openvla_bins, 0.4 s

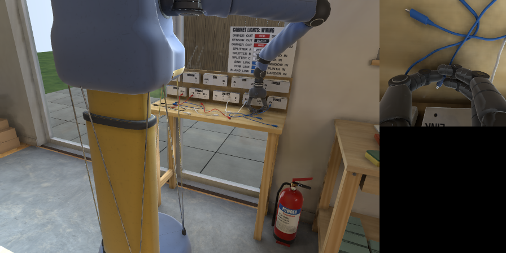R 436 -95 1660, 2 89 45, -91 -17 37, 0, tips 0 -11 158, 15 -1 157, -15 12 160. Camera 1377, 1 -93 -37

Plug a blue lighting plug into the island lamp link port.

128 134 130 128 128 128 0 128 129 127 128 128 128 128 128 129
